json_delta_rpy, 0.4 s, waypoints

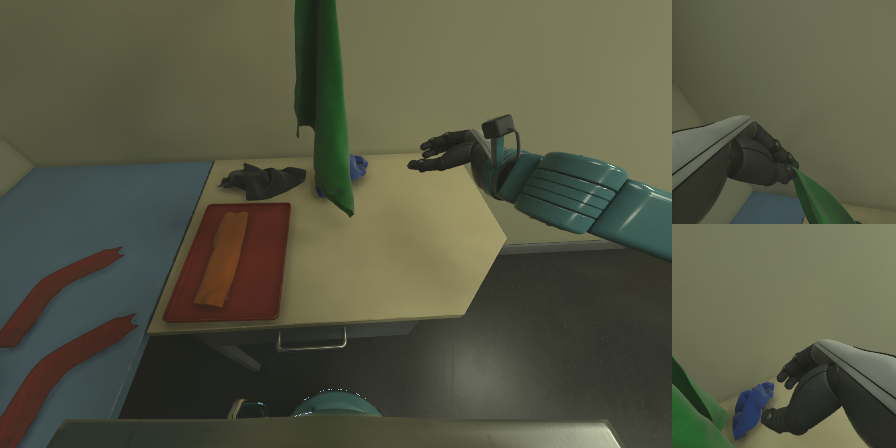R 511 -155 1091, 49 69 -53, 82 -58 0, 41, tips 16 19 125, 21 74 125, 4 75 125. L 581 26 1363, 47 11 -88, -64 -64 -42, 0, tips 14 -46 124, 23 -51 126, 4 -44 123. Base. Head 0 52. Camera 143 0 1360, 62 0 -78, 0 -100 0

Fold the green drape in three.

{"right": {"position": {"x": 0.2, "y": -0.1, "z": 0.2}, "thumb": {"thumb_x": 0.0, "thumb_y": 0.1, "thumb_z": 0.0}, "index": {"index_x": 0.1, "index_y": 0.2, "index_z": -0.2}, "middle": {"middle_x": 0.1, "middle_y": 0.7, "middle_z": -0.1}}, "left": {"position": {"x": -0.1, "y": 0.0, "z": 0.1}, "thumb": {"thumb_x": 3.6, "thumb_y": -24.6, "thumb_z": -11.6}, "index": {"index_x": -4.6, "index_y": 20.1, "index_z": -9.1}, "middle": {"middle_x": 0.6, "middle_y": 4.6, "middle_z": -2.7}}, "base": {"forward": 0.1, "left": -0.1, "turn_left": 0.0}, "head": {"pan": 0.0, "tilt": -0.1}}
